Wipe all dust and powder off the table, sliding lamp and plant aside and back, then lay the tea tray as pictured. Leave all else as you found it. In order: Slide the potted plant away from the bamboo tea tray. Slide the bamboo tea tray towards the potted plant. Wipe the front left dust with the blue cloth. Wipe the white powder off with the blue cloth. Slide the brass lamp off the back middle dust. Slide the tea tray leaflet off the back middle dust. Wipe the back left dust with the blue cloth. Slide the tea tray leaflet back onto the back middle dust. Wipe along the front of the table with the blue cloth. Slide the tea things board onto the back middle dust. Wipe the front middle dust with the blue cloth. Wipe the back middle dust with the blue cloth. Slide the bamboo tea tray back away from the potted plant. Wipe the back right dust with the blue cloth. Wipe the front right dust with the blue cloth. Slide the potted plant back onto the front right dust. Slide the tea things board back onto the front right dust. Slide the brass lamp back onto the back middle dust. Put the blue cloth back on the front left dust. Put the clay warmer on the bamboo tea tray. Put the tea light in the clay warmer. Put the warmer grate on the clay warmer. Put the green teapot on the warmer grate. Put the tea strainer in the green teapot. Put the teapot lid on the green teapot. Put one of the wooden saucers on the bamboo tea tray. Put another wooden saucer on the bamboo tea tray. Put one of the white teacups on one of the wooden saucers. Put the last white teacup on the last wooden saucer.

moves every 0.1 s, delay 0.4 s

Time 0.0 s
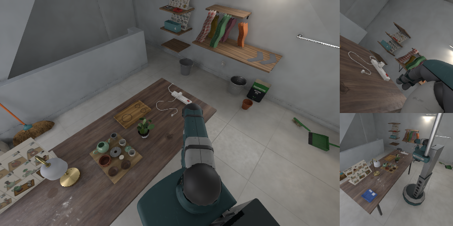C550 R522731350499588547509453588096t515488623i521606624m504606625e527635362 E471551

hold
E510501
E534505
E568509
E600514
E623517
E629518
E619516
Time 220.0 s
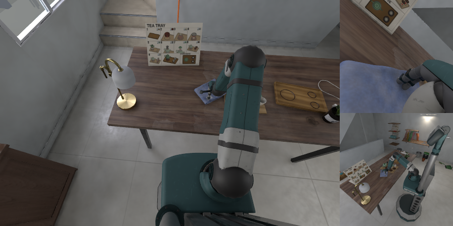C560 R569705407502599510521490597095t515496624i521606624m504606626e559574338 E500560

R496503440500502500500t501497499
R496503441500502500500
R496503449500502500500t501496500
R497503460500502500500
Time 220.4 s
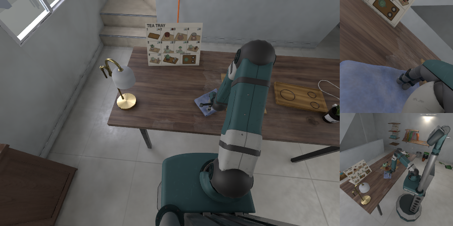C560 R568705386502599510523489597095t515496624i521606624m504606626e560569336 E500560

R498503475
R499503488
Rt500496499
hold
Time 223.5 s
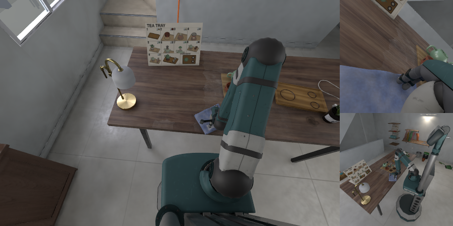C560 R566705360503599510527490596096t514488623i521606624m504606626e563568334 E500560

R446502510501484500500t505500500
R443502507501483500500
R442502505501484501500t506502501
R441501505501484501500t506503502
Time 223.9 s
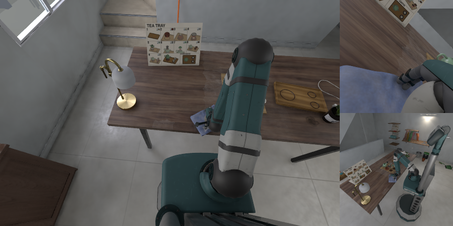C560 R555705360502600510517490598096t512486622i521606624m504606626e557568335 E500560

R441501504501484501500t506504502
R441502503501484501500t505505502
R441502502501485501500t505505502
R441502502501486501500
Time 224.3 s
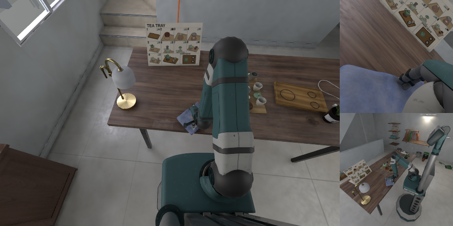C560 R530705363500600510490490599096t514485622i521606624m504606626e536568336 E500560

R441501502501486501500t504505502
R441501501501487501500t504506502
R441502501501487501500
R441502501501488501500t503505502
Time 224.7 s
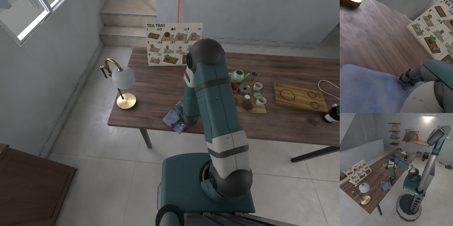C560 R506705364498600509469491594096t516486622i521606624m504606626e520568333 E500560

R442501501501489501500
R444501501501490501500
R452502499501491501500t503506502
R465502495501493501500t502505502
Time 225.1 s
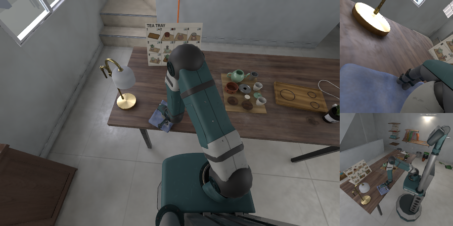C560 R483705365496600508451491587096t516487623i521606624m504606626e508568328 E500560

R484501492
R500502496501500502500
R507502515501504502500t502503501
R511503532501507501500
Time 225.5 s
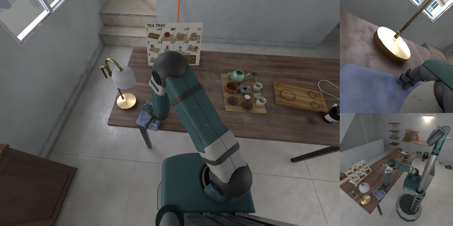C560 R464705365495600508440491580096t516488623i521606624m504606626e499570323 E500560

R521503538501508500500t498503501
R531502531501509500500t496504501
R538502511501508501500t495504501
R535502489501505501500t495503501
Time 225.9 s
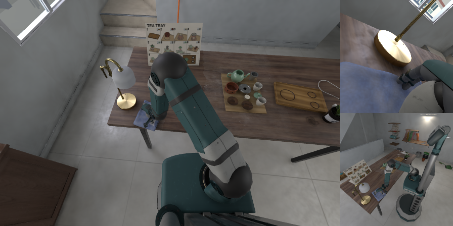C560 R465705370494600508444490582096t520488623i521606624m504606626e501571326 E500560

R521502469501500500500t494501500
R504503463501496500500t495499499
R491503476501495500500t497497499
R484503495501496500500t500496499
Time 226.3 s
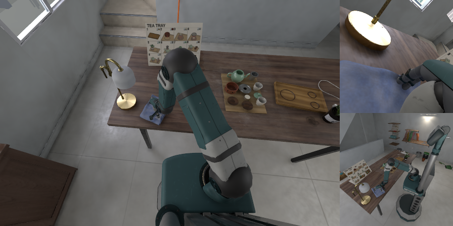C560 R478705375495600508453490588096t518492624i521606624m504606626e508570329 E500560

R483503510t503496499
R486502516t506499500
R492501511t506502501
Rt505504502
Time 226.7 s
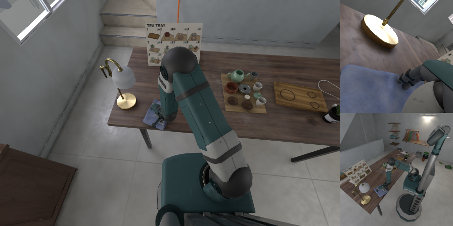C560 R476705366495600508448490585096t509489623i521606624m504606626e505569327 E500560

Rt505505502
hold
Rt504505502
Rt503505502
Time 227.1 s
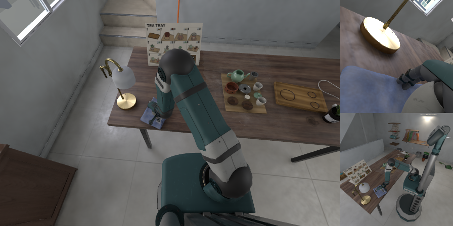C560 R473705370495600508448490585096t514484622i521606624m504606626e504570327 E500560

Rt503506502
R500499500
R500490500
R500482501499500500500
R504483503495501497500
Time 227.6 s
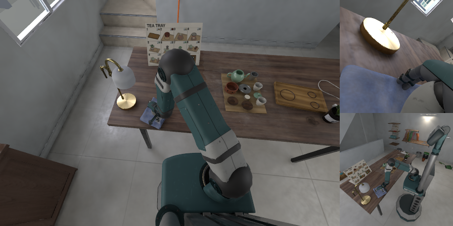C560 R473705370495600508448490585096t515486622i521606624m504606626e504570327 E500560

R507491503491502495500t499499500
R506504503492502495500t498497499
R504514503495501497500t498497499
R503519501
